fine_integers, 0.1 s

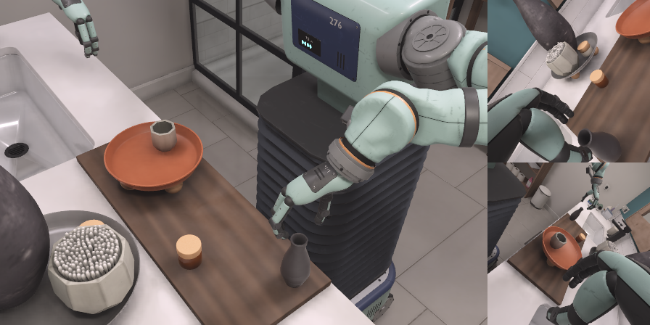R 480 -297 196, 0 0 -100, 7 100 0, 40, tips 13 13 104, 18 66 105, 3 66 105. L 423 290 153, 0 -1 -100, -96 29 -1, 46, tips 13 -10 104, 18 -68 105, 4 -69 105. Base. Camera 771 604 696, -45 -58 -68, -79 61 0
48030,-29748,19633,-1105,-31367,-21,4012,1254,1300,10425,1806,6592,10539,307,6552,10542,42291,28999,15302,18706,-25225,125,4592,1253,-1006,10437,1762,-6839,10515,353,-6876,10511,0,0,0

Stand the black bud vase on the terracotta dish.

48036,-29768,19629,-1105,-31368,-24,4054,1268,1271,10406,1803,6612,10541,303,6565,10542,42310,29365,15300,18726,-25204,82,4612,1223,-1008,10425,1759,-6896,10490,353,-6927,10495,-4,8,1
